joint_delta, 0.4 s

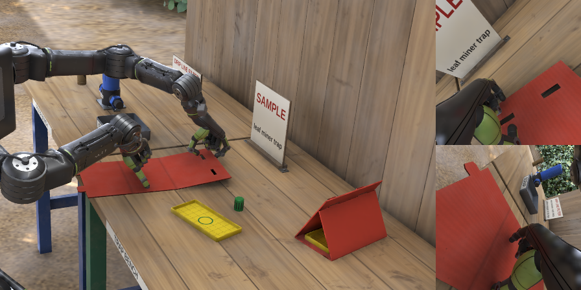R joints 73 6 -77 80 91 -57 -68, 458 166 16, 35 25 -90, -57 82 0, 58, tips 15 -3 124, 15 96 125, 6 44 74, -9 40 65, -21 39 59. L joints 83 49 -83 80 62 -81 68, 585 340 22, -16 -12 -98, -80 -57 20, 30, tips 16 -17 107, 16 -80 109, 6 -44 74, -10 -40 66, -21 -39 59. Torso joints 277. Base. Camera 1054 -1340 823, -23 89 -40, 96 28 7

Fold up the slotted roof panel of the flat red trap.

R495498496493499500494497t504503501i502499500m500500500r500500500l500500500 L511502506508507482497497t500500500i500506499m500500500r500500500l500500500 B500500500
